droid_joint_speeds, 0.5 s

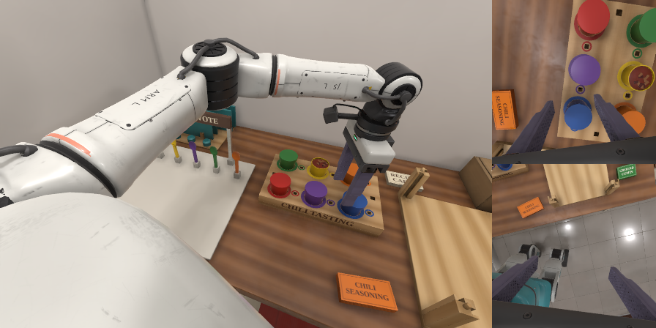R joints 156 55 -113 114 -44 106 -122, 299 -251 386, 0 0 -100, 0 -100 0, 128. L joints 95 20 -98 70 -84 87 -2, 556 116 123, 0 1 -100, 78 62 1, 72. Torso joints 370. Base. Head 43 42. Camera 131 56 526, 54 50 -67, 68 -74 0

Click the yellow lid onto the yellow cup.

[0.00, 0.00, 0.00, 0.01, 0.00, 0.00, 0.00, 0.00, 0.12, 0.73, -0.10, 0.88, -0.02, 0.03, 0.06, 0.44, 0.002, 0.000, 0.000, 0.000, 0.00, 0.00]
